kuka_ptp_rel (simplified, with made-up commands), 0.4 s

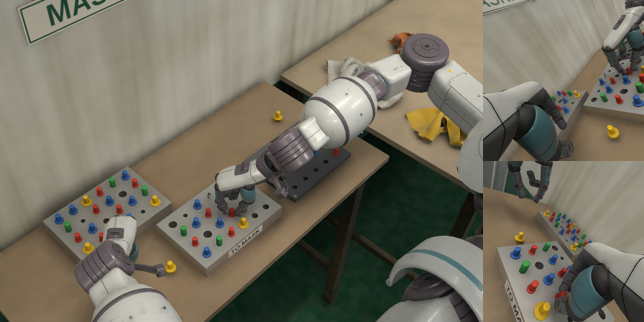R joints 133 11 -96 107 59 -62 65, 650 275 885, 5 4 -100, 75 66 6, 1, tips 22 42 154, 24 73 155, 9 55 83. L joints 77 101 -43 105 125 -41 -36, 649 567 944, 20 -12 -97, -84 49 -23, 11, tips 21 -36 153, 23 -80 155, 9 -54 93. Torso joints 284. Base. Camera -91 840 2031, 54 -43 -72, -61 -79 1

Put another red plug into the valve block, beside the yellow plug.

R: GRIP(4.5)
R: SET_thumb({thumb_x -0.2, thumb_y -3.5, thumb_z 0.0})
R: SET_index({index_x -0.6, index_y 4.4, index_z 0.2})
L: GRIP(10.6)
